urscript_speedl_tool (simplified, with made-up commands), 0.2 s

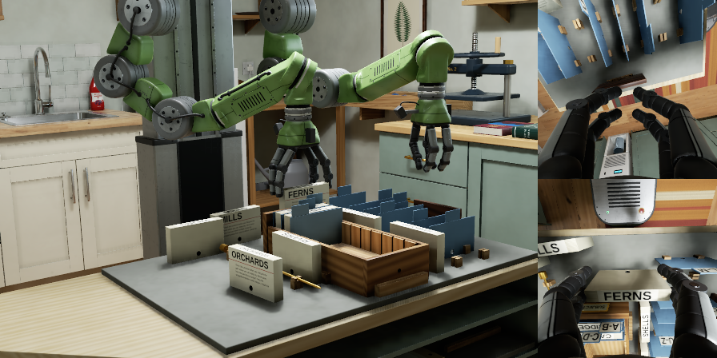R 60 317 1567, 0 100 0, 82 0 57, 93, tips 18 -58 149, 18 51 150, -18 68 147, -18 -68 147. L 358 279 1588, 0 100 -1, -31 1 95, 15, tips 18 15 146, 18 -16 146, -18 -16 147, -18 16 147. Base. Camera 446, -1 19 98, 100 3 0

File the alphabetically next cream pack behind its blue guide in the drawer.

right: speedl(in_tool([0.000, 0.000, 0.000, 0.00, 0.00, 0.00]), a=5)
right: rq_move(67)
right: set_thumb([0.000, 0.000, 0.000])
right: set_index([0.000, 0.000, 0.000])
right: set_middle([0.000, 0.000, 0.000])
right: set_ring([0.000, 0.000, 0.000])
left: speedl(in_tool([0.000, 0.000, 0.000, 0.00, 0.00, 0.00]), a=5)
left: rq_move(224)
left: set_thumb([0.000, 0.000, 0.000])
left: set_index([0.000, 0.000, 0.000])
left: set_middle([0.000, 0.000, 0.000])
left: set_ring([0.000, 0.000, 0.000])
set_base([0.005, 0.044, 0.00])
